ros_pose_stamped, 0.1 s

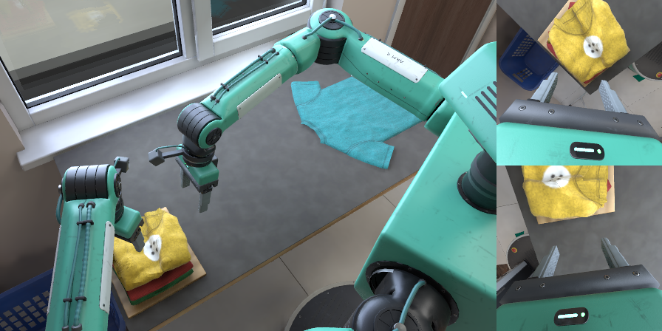R 555 129 153, 5 17 -98, 94 -33 -1, 75. L 577 321 195, 9 -8 -99, -96 -27 -7, 74. Base. Camera 133 499 921, 37 -52 -77, -80 -60 2
right_pose: {position: {x: 0.5550, y: 0.1292, z: 0.1533}, orientation: {x: -0.813, y: -0.575, z: -0.070, w: 0.055}}
right_gripper: {position: 0.0753}
left_pose: {position: {x: 0.5772, y: 0.3208, z: 0.1948}, orientation: {x: 0.796, y: -0.602, z: 0.061, w: 0.003}}
left_gripper: {position: 0.0744}
base: {forward: 0.0000, left: 0.0000, turn_left: 0.000}

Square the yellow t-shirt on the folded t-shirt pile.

right_pose: {position: {x: 0.5618, y: 0.1441, z: 0.1492}, orientation: {x: -0.813, y: -0.575, z: -0.074, w: 0.058}}
left_pose: {position: {x: 0.5873, y: 0.3191, z: 0.1815}, orientation: {x: 0.755, y: -0.652, z: 0.071, w: 0.017}}
left_gripper: {position: 0.0778}
base: {forward: 0.0000, left: -0.0002, turn_left: 0.000}
